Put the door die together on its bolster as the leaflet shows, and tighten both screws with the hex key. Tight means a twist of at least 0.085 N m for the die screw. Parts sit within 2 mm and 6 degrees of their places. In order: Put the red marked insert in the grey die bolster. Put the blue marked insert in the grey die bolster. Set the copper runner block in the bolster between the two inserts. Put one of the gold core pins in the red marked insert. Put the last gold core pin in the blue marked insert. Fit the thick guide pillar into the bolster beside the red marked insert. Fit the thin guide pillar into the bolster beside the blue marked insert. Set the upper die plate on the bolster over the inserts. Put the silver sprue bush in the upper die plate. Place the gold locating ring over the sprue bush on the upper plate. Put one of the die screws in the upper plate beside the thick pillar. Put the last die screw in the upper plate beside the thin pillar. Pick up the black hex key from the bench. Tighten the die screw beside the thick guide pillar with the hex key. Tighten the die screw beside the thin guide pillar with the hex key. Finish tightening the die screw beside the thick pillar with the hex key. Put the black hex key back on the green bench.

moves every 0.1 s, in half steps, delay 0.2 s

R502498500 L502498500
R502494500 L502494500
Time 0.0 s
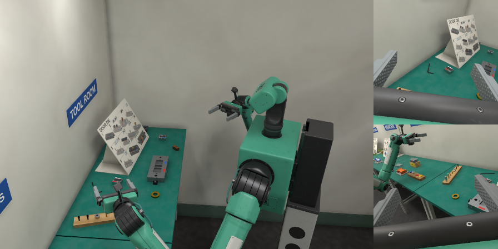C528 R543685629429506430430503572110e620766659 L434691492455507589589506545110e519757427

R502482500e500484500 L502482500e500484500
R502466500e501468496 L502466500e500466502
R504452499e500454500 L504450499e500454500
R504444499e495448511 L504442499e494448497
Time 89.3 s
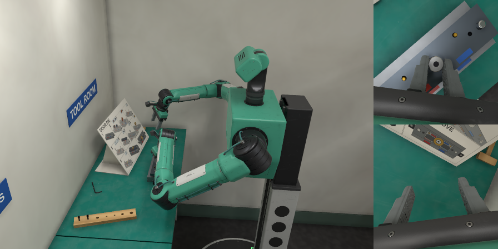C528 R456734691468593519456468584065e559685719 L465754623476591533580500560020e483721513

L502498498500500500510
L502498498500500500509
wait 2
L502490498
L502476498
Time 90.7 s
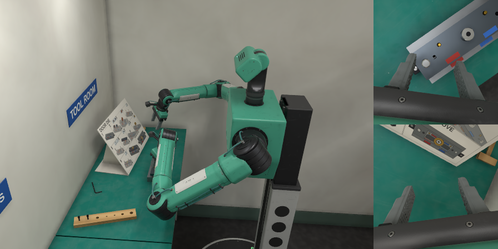C528 R456734691468593519456468584065e559685719 L466746601472592529572500569056e481720499

L503530389500484498500
L502540397500484498500
L504550423498488500500
L502554457498494500500
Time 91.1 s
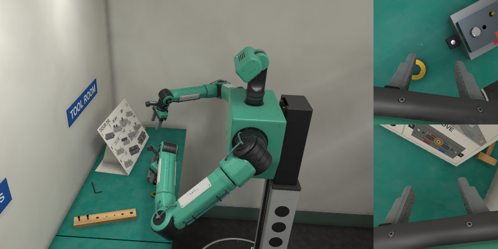C528 R456734691468593519456468584065e559685719 L466752578470592525564500577056e487724477

L502544484
L501522496
L502504498
hold
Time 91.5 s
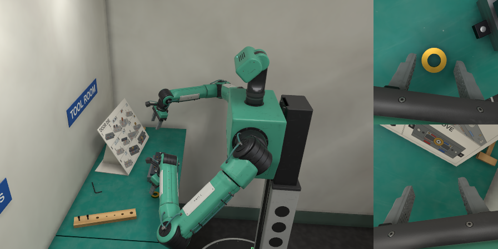C528 R456734691468593519456468584065e559685719 L466761570470592523561500579056e493727467

hold
L500514498
L498528500502498500500
L500532498
L502522498
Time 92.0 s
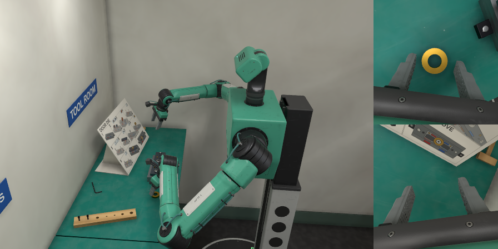C528 R456734691468593519456468584065e559685719 L466762570469592523561500579056e494727467

L502512498
hold
hold
L502498498500500500460
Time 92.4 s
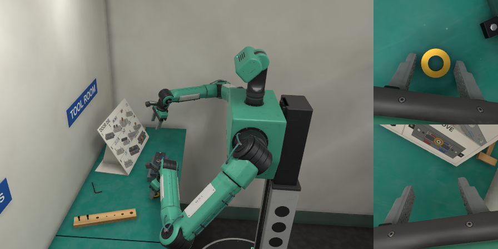C528 R456734691468593519456468584065e559685719 L466768570469592523560500580056e496729466

L502498498500500500460
L502498498500500500460
L502498498500500502490
L502498498500500502490
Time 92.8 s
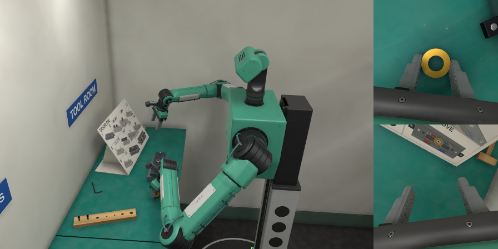C528 R456734691468593519456468584065e559685719 L466768570470592523560500580040e496729466

L502498500500500500490
hold
hold
hold
